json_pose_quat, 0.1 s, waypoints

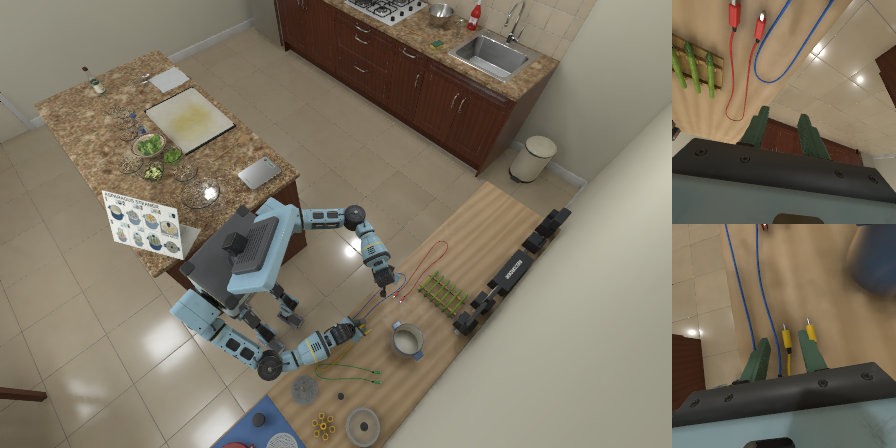R 543 141 46, 16 56 -81, 96 -27 1, 40. L 543 410 150, -4 52 -85, -100 -9 -1, 41. Base. Camera 695 -245 1643, -30 43 -85, 83 55 -2
{"right": {"position": [0.543, 0.141, 0.046], "rotation": [0.184, -0.757, -0.576, -0.248], "gripper": 0.040}, "left": {"position": [0.543, 0.410, 0.150], "rotation": [0.188, -0.710, 0.650, 0.198], "gripper": 0.041}, "base": [0.000, 0.000, 0.000]}

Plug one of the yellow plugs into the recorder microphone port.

{"left": {"rotation": [0.197, -0.697, 0.659, 0.203]}, "base": [0.000, 0.000, 0.001]}
